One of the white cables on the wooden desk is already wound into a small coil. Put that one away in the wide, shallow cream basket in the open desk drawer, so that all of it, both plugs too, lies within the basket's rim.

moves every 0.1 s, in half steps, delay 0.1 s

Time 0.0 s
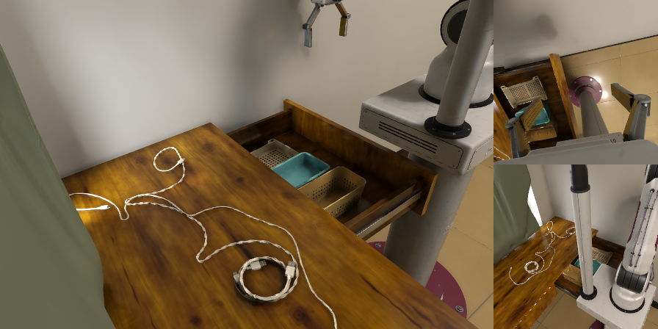C536 R564585521500600500584500554144

hold
R493502476
R479504439500498500500
R466506399500496500500
R458508378500494500500
R456508369
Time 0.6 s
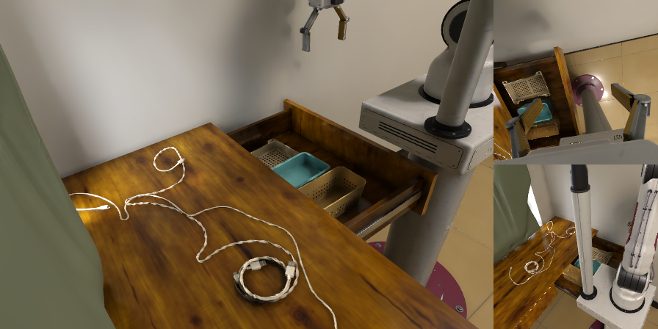C536 R560586511500600500583500556144

R455508367498496501500
R455508367497496502500
R455510367497494502500
R457510366496494501500
R455508367496494501460
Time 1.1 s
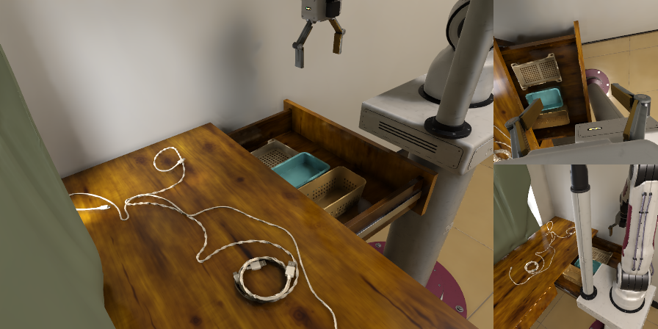C536 R550587482500600501581500558144

R455508367496496501460
R454508366498496501460
R456510365497496500460
R454510366496494501460
R454510366496494501460
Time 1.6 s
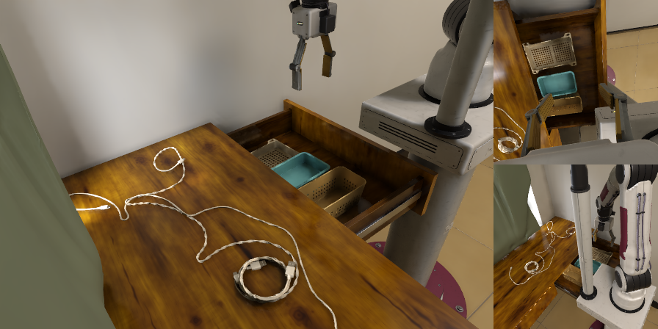C536 R540589454501600501579499561104

R454510366496494501460
R454508366496496501460
R454508366496496501460
R454508366497496500500
R454510366497494500500
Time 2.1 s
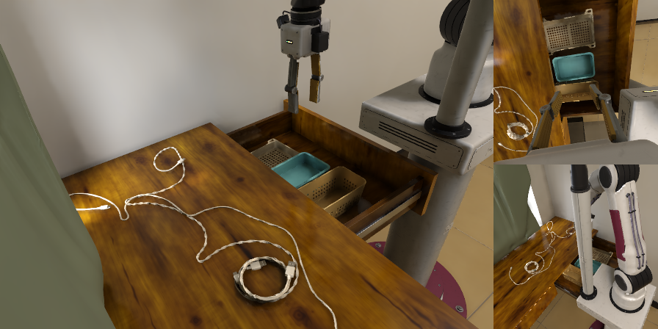C536 R531591426501600499577500564064

R454512366
R454514366497494500500
R454516366
R453520367497494500500
R453522367
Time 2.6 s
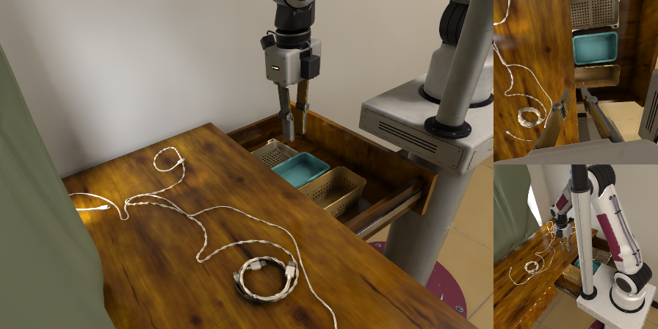C536 R521594397501600499574499567025

R454526369497494502500
R456530369497494502500
R456536372
R456542372497496500500
R457546374497496500500
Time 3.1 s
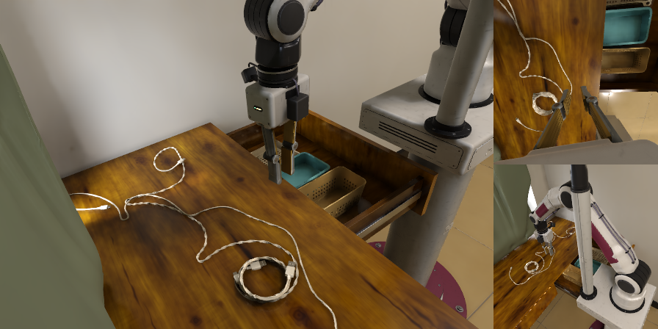C536 R511600370501600499572500570025

R459550382497494502500
R463550396495496503500
R474540425495496506500
R486524459495498503500
R494508485
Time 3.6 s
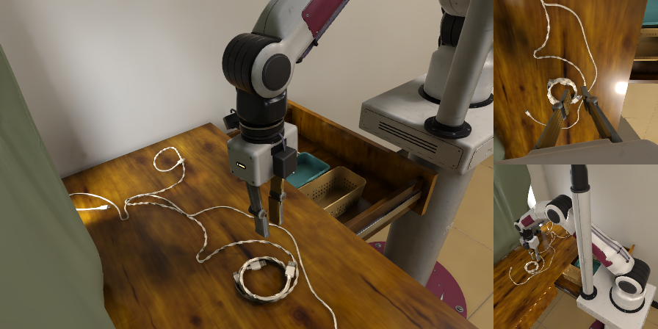C536 R504610348500600497569501572025

hold
hold
R502506499
R511534487500494497500
R521566478499490496500
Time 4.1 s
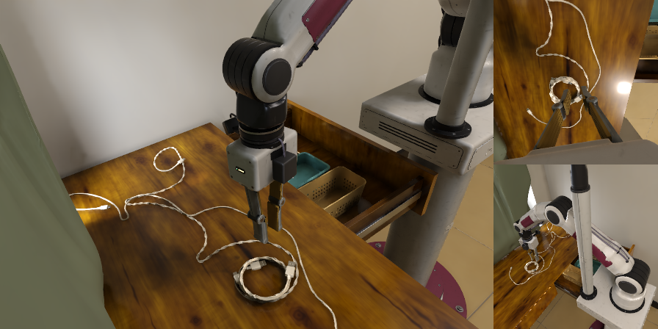C536 R503610346500600496569503572025

R521586478498488494500
R514582485
R505566494
R503550498500500500475
R501536502
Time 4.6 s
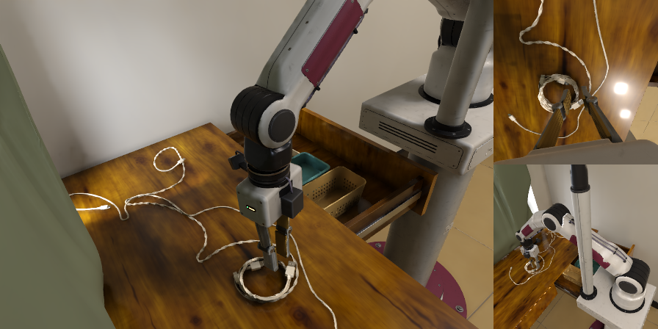C536 R507625343503600496565501576025

R500524500
R500514500
hold
hold
hold
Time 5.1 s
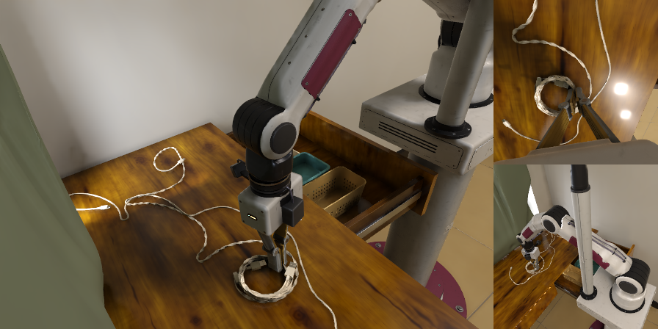C536 R507630343503600497565501576003

hold
hold
R499490498
R498470497
R494444495500500503500
R489428488498500504500
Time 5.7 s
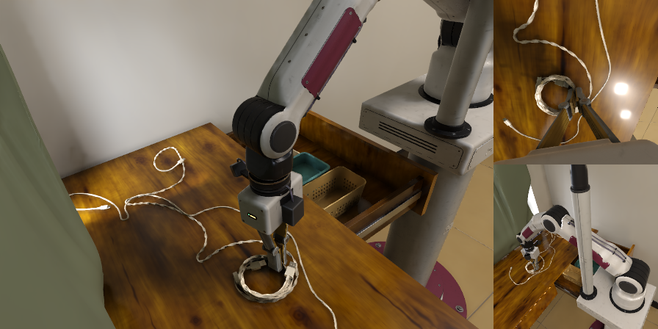C536 R507628343503600496565501576003

R485424482495500503500
R482430478495500503500
R486452483
hold
hold
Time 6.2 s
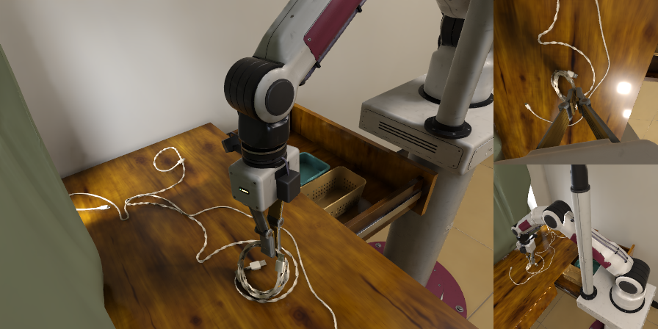C536 R504614340500600494565505576003

hold
hold
hold
hold
hold
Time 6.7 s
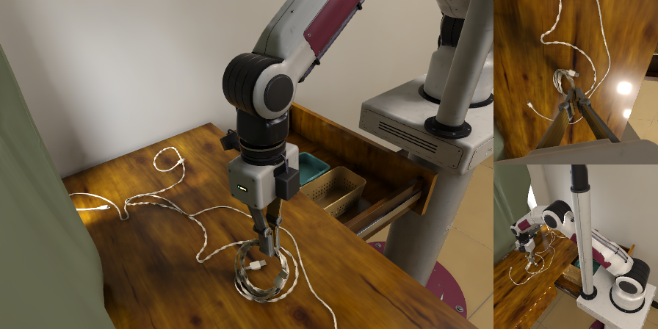C536 R503613339500600494565505576003

R501464502492500506500
R501428502485500510500
R501390504479500512500
R501376504477498509500
R501366504476490507500
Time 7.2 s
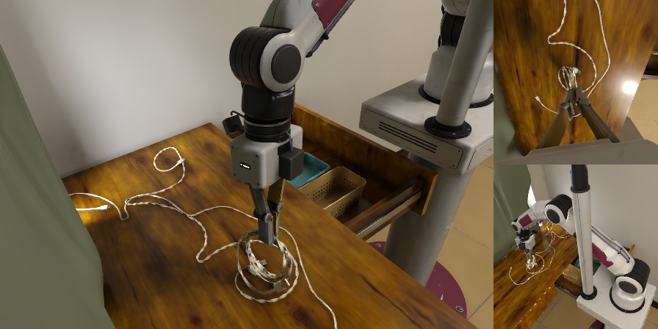C536 R504603340495599487565513575003

R501364504477478509500
R501366509482470513500
R505370518490466517500
R510386545501466519500
R514410576511466519500
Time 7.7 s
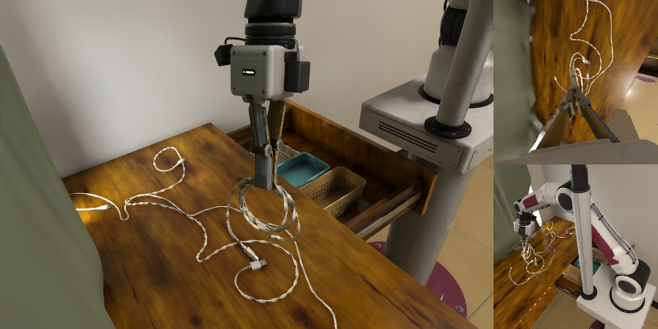C536 R504575341490595471551530581003

R518446605522466517500
R521476620526466513500
R521494630530466511500
R520502633530466508500
R521504634529466506500
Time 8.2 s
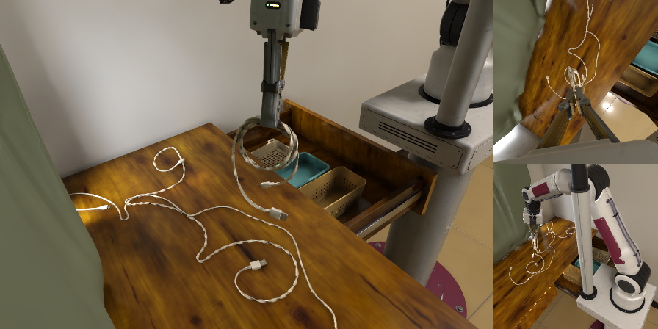C536 R508563362485597480525523594003

R521506634527466503500
R521506634523464501500
R521506634519464499500
R520506635515464497500
R520506635512464496500
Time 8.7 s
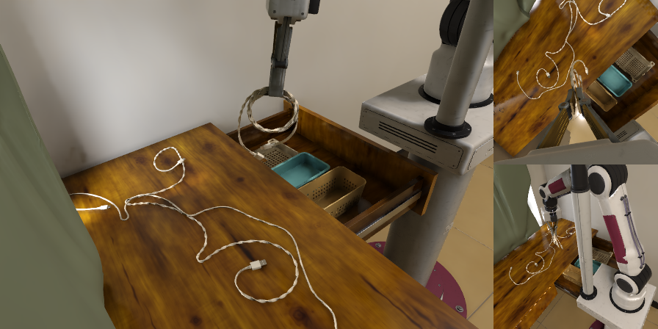C536 R512564391485599493498507600003

R520506635512464496500
R521506634512464496500
R520508635512464496500
R518510637512464496500
R513516636511462495500
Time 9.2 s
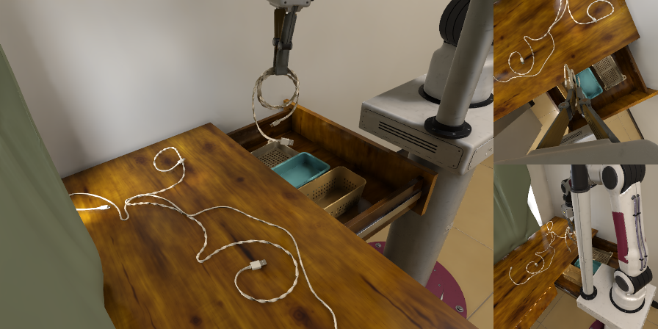C536 R516565417488599496474501597003

R506524633510462493500
R494542627507462490500
R481560619506466488500
R467578602504474488500
R458590586502482489500
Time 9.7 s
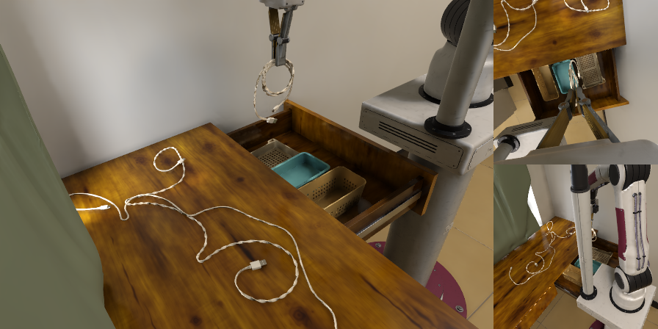C536 R518571447495600499446498584003

R461596567
R467592550502496496500
R477580533
R483568524
R492544513
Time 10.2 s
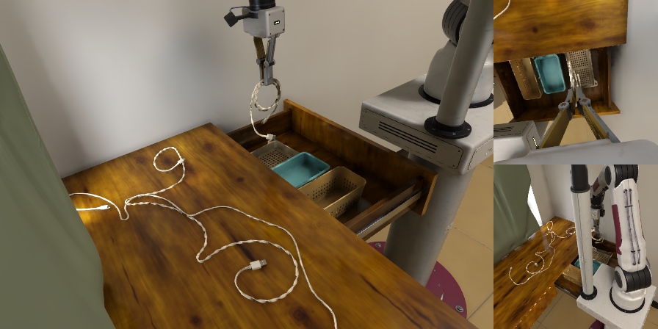C536 R511588461501600499439501580003

hold
R498506501
hold
hold
hold
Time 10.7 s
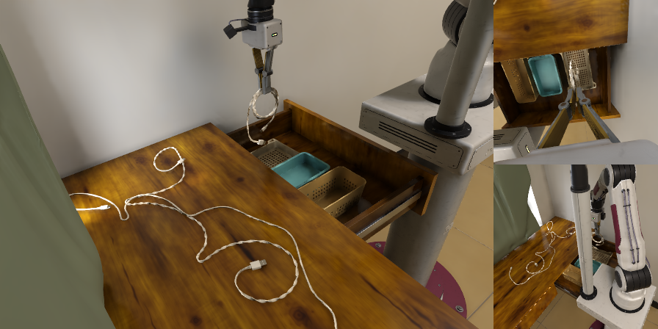C536 R509595463500600500439500580003

hold
hold
hold
hold
hold
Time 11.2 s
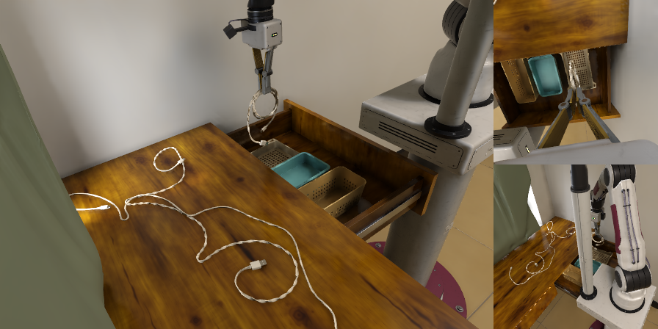C536 R509595463500600500440500580003

hold
hold
hold
hold
R497526500
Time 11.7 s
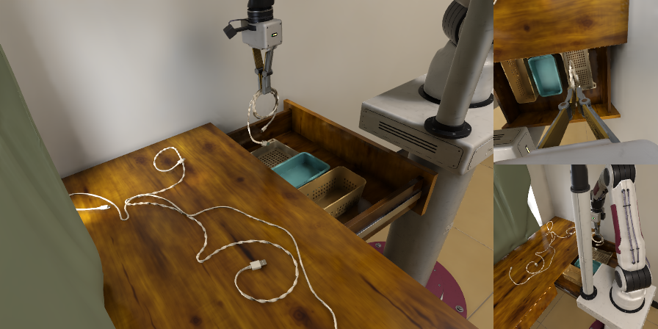C536 R509595463500600500440500580003

R497556500
R497584500
R496596501
R497600500
R500602497
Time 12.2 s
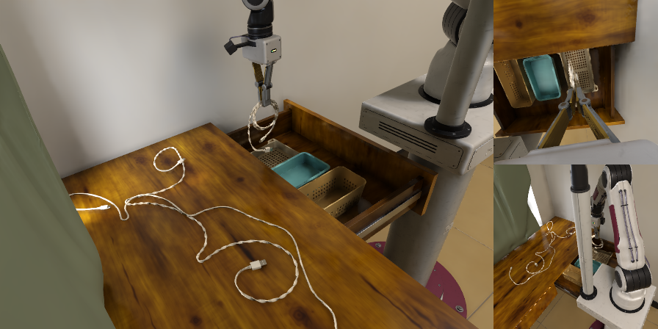C536 R509607463501600500440501580003

R505602494
R510602493
R509602496
R507602503
R494596519
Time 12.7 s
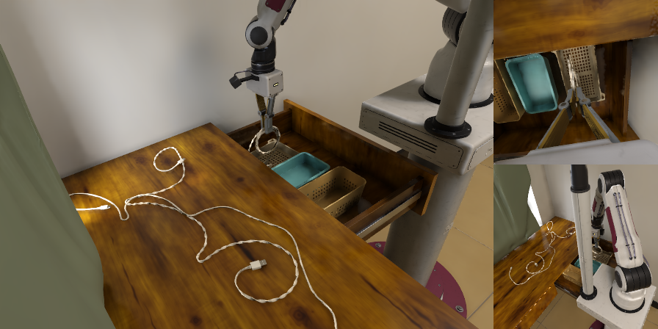C536 R510629462501600500440501580003

R482588537
R473578548
R470572551
R473566541
R480560531
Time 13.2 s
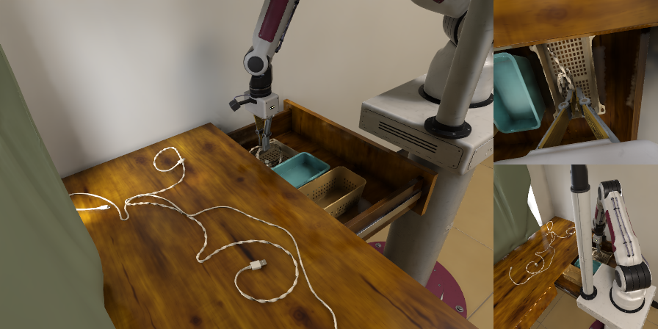C536 R507647468501600500440501580003

R487552519
R491542511
R495526506
hold
hold
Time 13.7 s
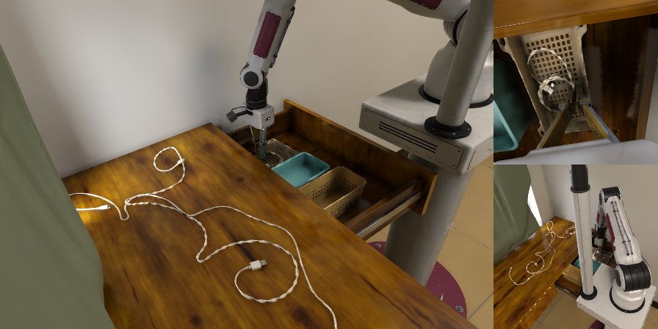C536 R503658474501600500440500580003

hold
R500500500500500500513
hold
hold
hold
hold
